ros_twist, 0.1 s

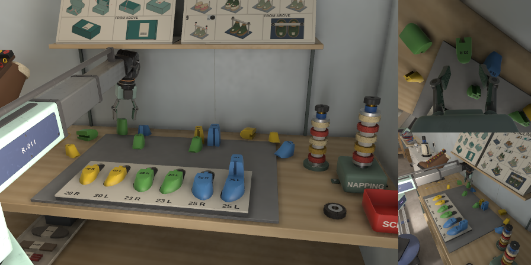R 713 524 88, -8 15 -99, 93 -34 -13, 62. Base. Camera 38 -641 532, 63 68 -37, 73 -68 -2

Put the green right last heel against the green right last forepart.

twist: {linear: {x: 0.013, y: 0.040, z: 0.003}, angular: {x: 0.00, y: -0.01, z: 0.03}}
gripper: {position: 0.062}
cmd_vel: {linear: {x: 0.000, y: 0.000}, angular: {z: 0.00}}
